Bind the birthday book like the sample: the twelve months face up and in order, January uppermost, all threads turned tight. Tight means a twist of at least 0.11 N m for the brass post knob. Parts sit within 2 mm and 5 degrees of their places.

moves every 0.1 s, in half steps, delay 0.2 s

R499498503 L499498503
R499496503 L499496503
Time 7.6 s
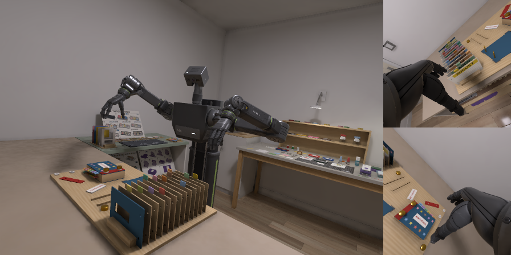C506 R409523493500600500441500419081t513490603i518589604m503590605r489590602l476588586e399477585 L531537453500600500559500581081t513510603i518411604m503410605r489410602l476412586e611521496

R499488503e499488498 L499486503e499486498
R502474504e499474498 L501472502e500474500
R502458504e499458498 L501458502e500456500
R500446504e500448500 L500444504e499446498
R499434503e502442499 L500434504e498438496
R499430503e502440499 L499428503e497436495
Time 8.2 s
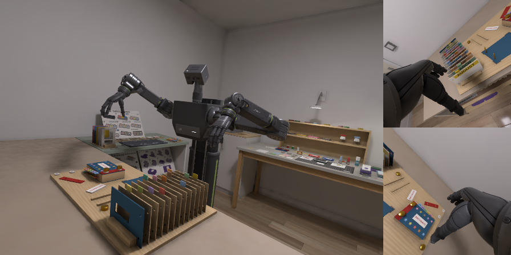C506 R409519493500600501441500419081t513490603i518589604m503590605r489590602l476588586e399471585 L531533453500600500559500581081t513510603i518411604m503410605r489410602l476412586e611515496

R499434503e502442499 L499434503e498438496
R499438503e502444499 L499438503e498442496
R499446503e499448498 L500446504e499446498
R499446503e499448498 L501446502e500446500
R500446504e499446498 L501446502e500444500
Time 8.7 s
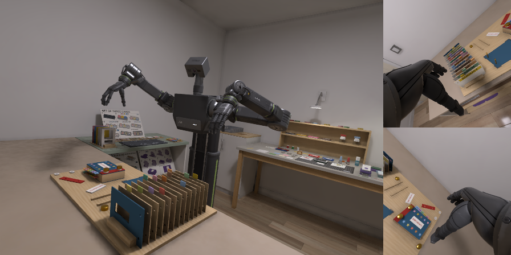C506 R409505493500600501441500419081t513490603i518589604m503590605r489590602l476588586e400459585 L531519453500600500559500581081t513510603i518411604m503410605r489410602l476412586e611503496

R500444504e499444498 L499444503e500442500
R502442504e499442498 L500440504e499440498
R501440502e501442497 L500440504e499440498
R501442502e501444497 L500440504e499442498
R499444503e499446498 L499444503e499444498
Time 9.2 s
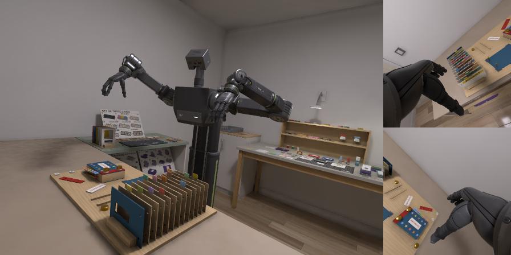C506 R409494493500600501441500419081t513490603i518589604m503590605r489590602l476588586e400448585 L531508453500600500559500581081t513510603i518411604m503410605r489410602l476412586e611491496

R499444503e500444500 L499442503e499442498
R500446504e500446500 L499446503e500442500
R500452504e499450498 L501452502e501448502
R500466504e497458499 L502466504e502458504
R499480503
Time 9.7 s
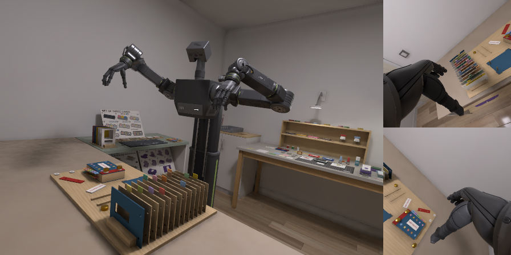C506 R409483493500600501441500419081t513490603i518589604m503590605r489590602l476588586e400436585 L531497453500600500559500581081t513510603i518411604m503410605r489410602l476412586e611480496

hold
L499496503
hold
hold
hold
